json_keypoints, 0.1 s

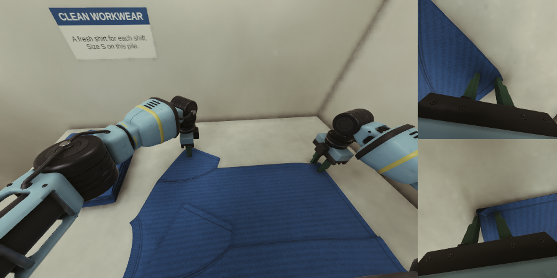R 517 -467 14, -1 0 -100, -100 0 1, 33. L 645 32 15, -1 0 -100, 100 1 -1, 33. Base. Head -6 43. Camera 206 -8 487, 73 -7 -68, -10 -99 0
{"right": {"points": [518.1, -467.1, 134.3, 543.6, -467.4, 14.2, 490.9, -467.1, 14.5]}, "left": {"points": [645.2, 31.9, 134.6, 670.9, 31.7, 14.4, 618.1, 31.4, 14.7]}, "base": [0.0, 0.0, 0.000], "head": [-0.101, 0.752]}

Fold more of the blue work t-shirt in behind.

{"right": {"points": [515.4, -466.9, 132.3, 539.6, -467.1, 12.1, 489.1, -466.8, 12.5]}, "left": {"points": [641.7, 32.3, 131.6, 666.7, 32.1, 11.3, 614.6, 31.9, 11.8]}, "base": [-0.2, 0.0, 0.000], "head": [-0.098, 0.751]}
